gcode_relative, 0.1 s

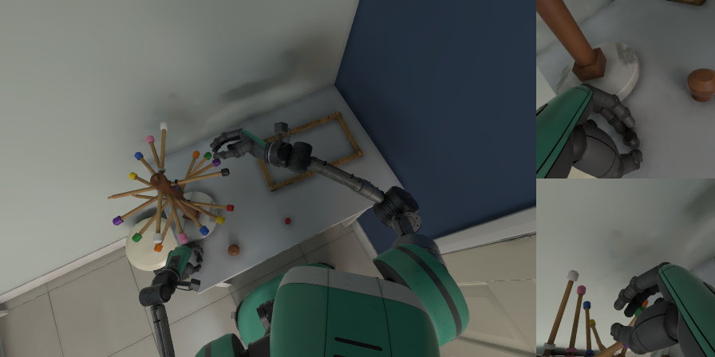R 556 37 316, 13 99 -10, 93 -15 -33, 14, tips 15 32 125, 24 61 126, 6 61 125, -10 40 67, -21 39 59. L 369 234 18, -12 -26 -96, -93 38 1, 27, tips 15 -26 124, 24 -68 125, 6 -68 125, -10 -40 66, -21 -39 60. Base. Camera 175 61 1079, 31 -14 -94, -43 -90 -1

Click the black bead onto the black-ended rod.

T2 G91 G1 X0.0 Y0.0 Z0.0 A0.0 B0.0 C0.0 S27.2
